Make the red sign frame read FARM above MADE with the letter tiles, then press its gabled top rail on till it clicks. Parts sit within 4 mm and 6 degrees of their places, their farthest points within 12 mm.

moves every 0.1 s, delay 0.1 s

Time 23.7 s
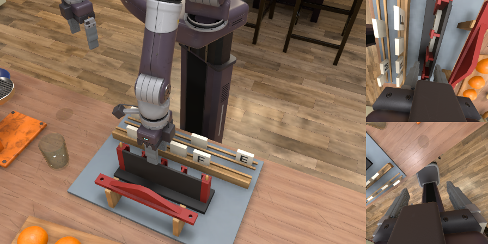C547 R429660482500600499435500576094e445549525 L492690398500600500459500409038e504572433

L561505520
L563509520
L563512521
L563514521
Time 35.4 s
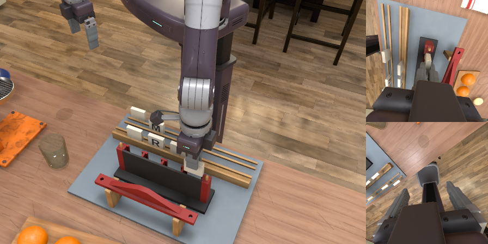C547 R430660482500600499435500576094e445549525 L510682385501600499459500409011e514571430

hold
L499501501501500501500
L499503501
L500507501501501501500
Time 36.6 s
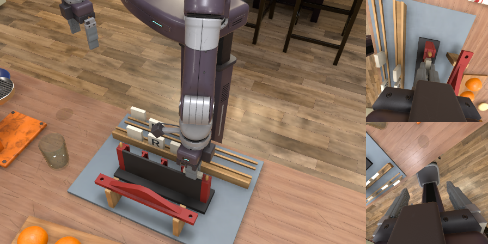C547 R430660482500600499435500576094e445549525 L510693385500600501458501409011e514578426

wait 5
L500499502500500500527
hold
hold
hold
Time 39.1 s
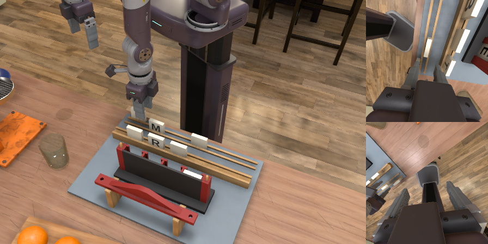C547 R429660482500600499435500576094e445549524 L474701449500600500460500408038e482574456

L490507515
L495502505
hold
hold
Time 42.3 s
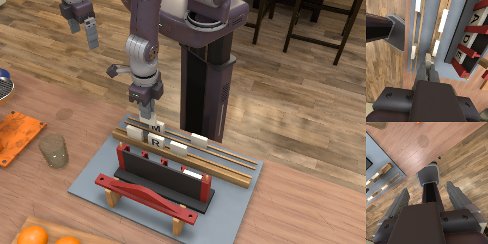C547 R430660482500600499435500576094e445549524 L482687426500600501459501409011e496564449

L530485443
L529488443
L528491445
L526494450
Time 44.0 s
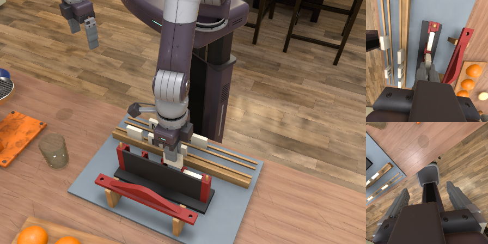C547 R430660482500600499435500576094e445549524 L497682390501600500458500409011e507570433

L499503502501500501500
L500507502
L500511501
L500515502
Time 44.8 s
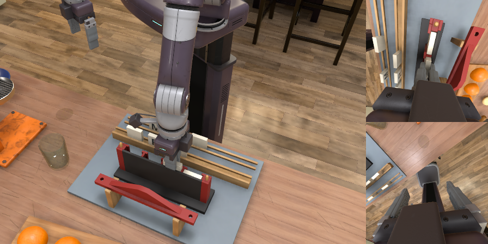C547 R430660482500600499435500576094e445549524 L497692391500600501458501409011e506576429

hold
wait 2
L501499502
hold
hold
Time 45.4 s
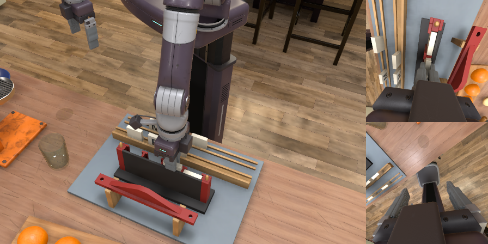C547 R430660482500600499435500576094e445549525 L497692391500600501458501409011e506577429

hold
L500499503500500500527
hold
hold
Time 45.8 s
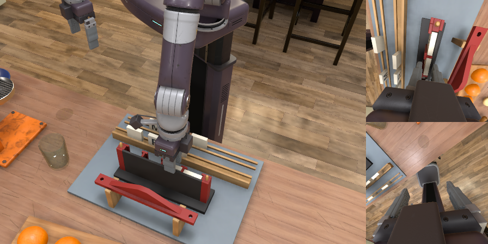C547 R430660482500600499435500576094e445549525 L497693391500600501458501409038e506577429

hold
L499497502
L498493506
L494491517
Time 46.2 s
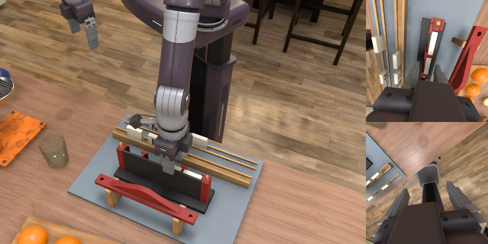C547 R430660482500600499435500576094e445549524 L497692392500600501458501409038e506576430

L488492531
L482497544
L478503554500499500500
L478510555
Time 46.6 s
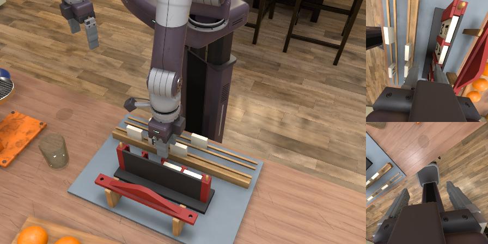C547 R430660482500600499435500576094e445549525 L492690405500600500458500409038e503571436

L480517550
L485521537
L491519521
L497513510
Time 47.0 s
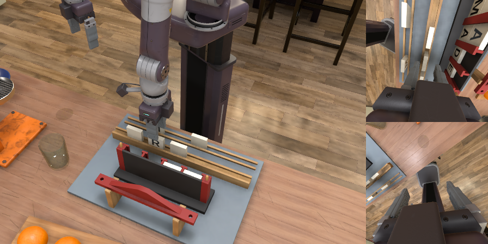C547 R429660482500600499435500576094e445549524 L486697423501600500459501409038e495572441

L500506504
hold
hold
hold
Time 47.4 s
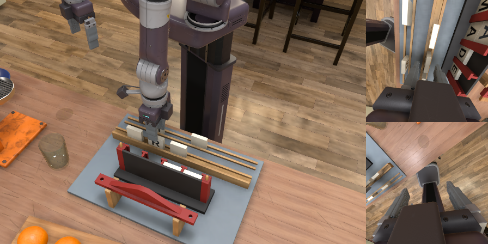C547 R430660482500600499435500576094e445549524 L485700424500600501459501409038e494574441

hold
hold
L499499500
hold
hold
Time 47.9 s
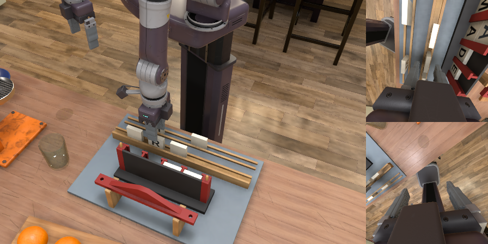C547 R430660482500600499435500576094e445549524 L485700424500600501459501409038e494574440

hold
L500504502
L500509502
L500511501500501500500
L500511500
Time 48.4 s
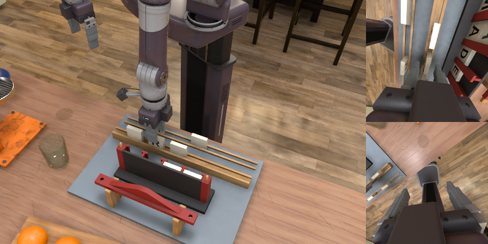C547 R430660482500600499435500576094e445549524 L485702424500600501459501409038e493576440

L500509501
L500505501499500500462
hold
L500500502
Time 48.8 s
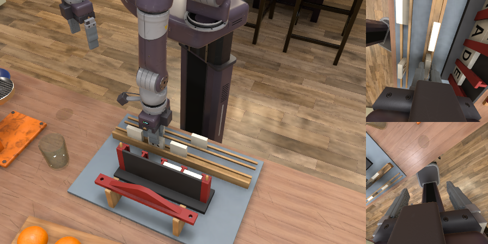C547 R430660482500600499435500576094e445549524 L485706424500600500458500409011e492580438

hold
L500498502
L501492501
L501483501500501500500
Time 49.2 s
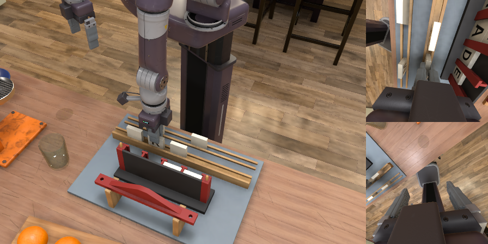C547 R429660482500600499435500576094e445549524 L485705424500600500458500409011e492579438

L500473499500506500500
L500467496500515500500
L501471492500533500500
L501479489500550500500
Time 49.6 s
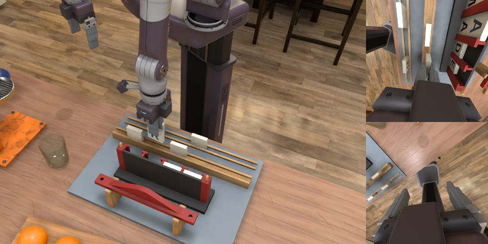C547 R430660482500600499435500576094e445549524 L485694423500600500444500417011e495572442

L500485488500557500500
L500486486500559500500
L500487486500559500500
L501488487499559500500
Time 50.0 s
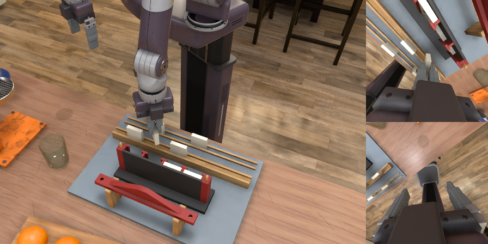C547 R429660482500600499435500576094e445549524 L485688417499600500401499484011e497567443

L501489487499559500500
L500488486499559500500
L500489485499559500500
L500490484499560500500
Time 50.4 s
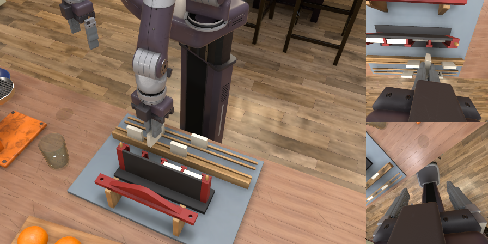C547 R430660482500600499435500576094e445549524 L484684410499600500423499563011e499566443

L501491485500559500500
L501492485500559500500
L500493482499559501500
L500496482499555500500
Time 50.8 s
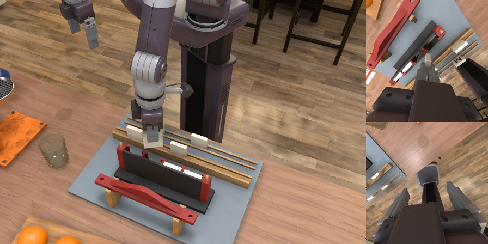C547 R430660482500600499435500576094e445549524 L484680402498600502508498600011e500566440

L501502485499537500500
L501507490499518500500
L500506495
hold
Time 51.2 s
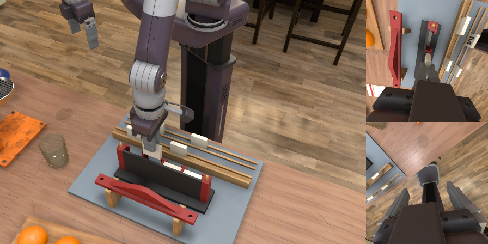C547 R430660482500600499435500576094e445549524 L484682397499600502541499591011e500569437

L500499502500500500500
hold
hold
L501501502
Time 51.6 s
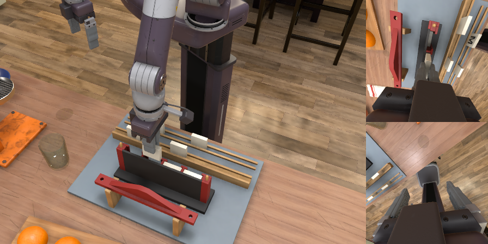C547 R430660482500600499435500576094e445549524 L484682397499600502542499591011e500570436

L501503502499500499500
L501507502
L500510502
L500515501
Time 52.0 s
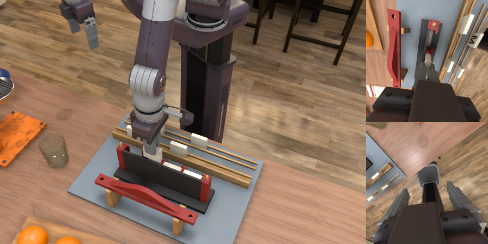C547 R430660482500600499435500576094e445549524 L484686397500600501542499591011e499571435

L500518501
L500515501
L500510501
L500504502
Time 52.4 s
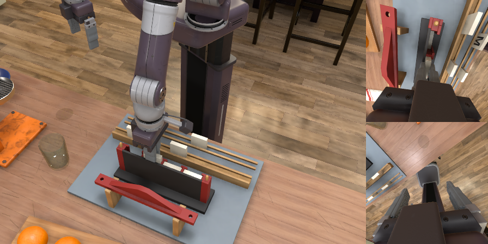C547 R430660482500600499435500576094e445549524 L484692397500600501542499591011e498576432

hold
hold
hold
L500499502500500500527
hold
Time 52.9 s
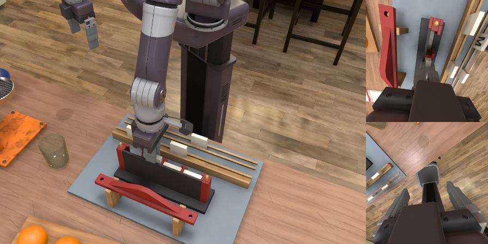C547 R430660482500600499435500576094e445549525 L484693397500600501542500591011e498576432

hold
hold
hold
L500494504
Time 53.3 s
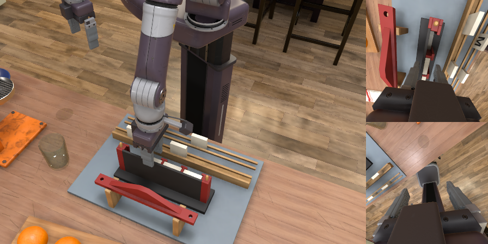C547 R430660482500600499435500576094e445549524 L484693397500600501542499591038e498576432

L500490509
L499492523
L498497539
L497504552500501501500
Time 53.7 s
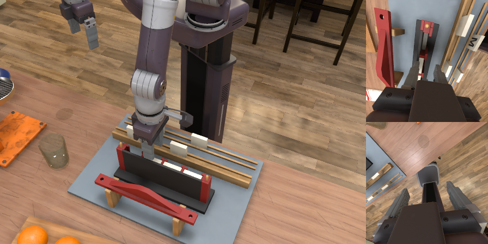C547 R430660482500600499435500576094e445549524 L484690403500600501542500591038e498573435

L497510559
L497516561501502501500
L496519559
L497521554
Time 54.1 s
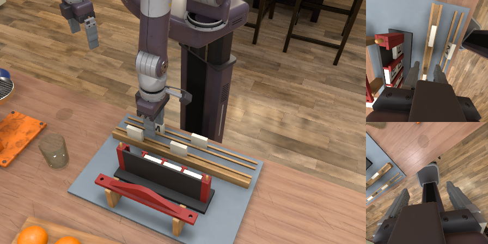C547 R430660482500600499435500576094e445549524 L484695427499600501543500590038e495570443

L498522547501501500500
L498519532
L499514518500501501500
L499507507
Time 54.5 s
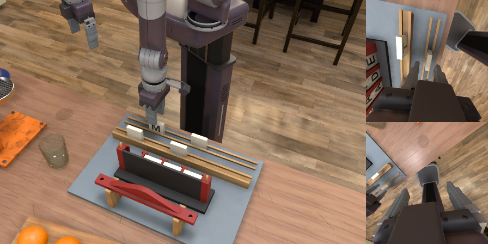C547 R429660482500600499435500576094e445549524 L484703443499600501544499590038e491576451

L500502502
hold
hold
L500504501500499500500
